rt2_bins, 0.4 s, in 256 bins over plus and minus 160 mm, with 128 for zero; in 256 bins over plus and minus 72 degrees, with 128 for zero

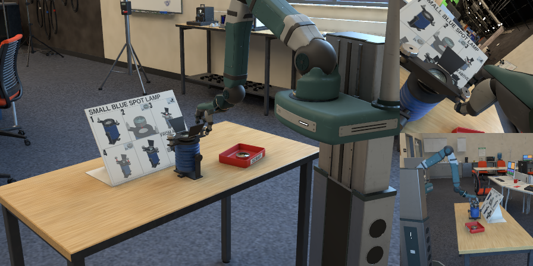R 214 -500 170, 7 -28 -96, 26 -92 29, 25, tips 15 19 124, 15 74 125, 6 43 74. Base. Camera 845 1191 745, -33 -89 -31, -94 35 -2

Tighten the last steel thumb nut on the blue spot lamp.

0 129 126 131 128 173 168 192 128 130 128 128 127 128 128 128 128 128 128 128
